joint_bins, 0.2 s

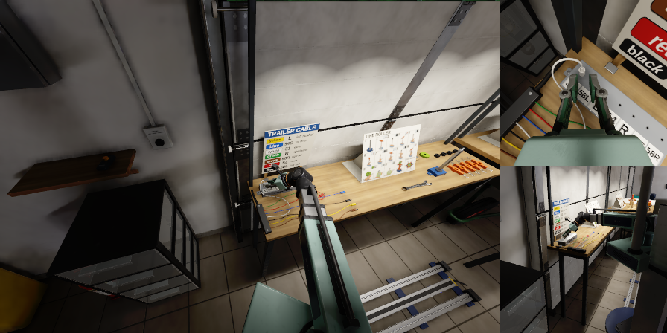R joints -16 84 35 62 42 -64 -75, 622 311 79, 18 68 -71, 98 -21 5, 19. Torso joints 614. Base. Camera 31 199 807, 66 25 -71, 35 -93 0

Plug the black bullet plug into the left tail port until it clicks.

132 132 119 119 112 138 116 51 128 128 128 128
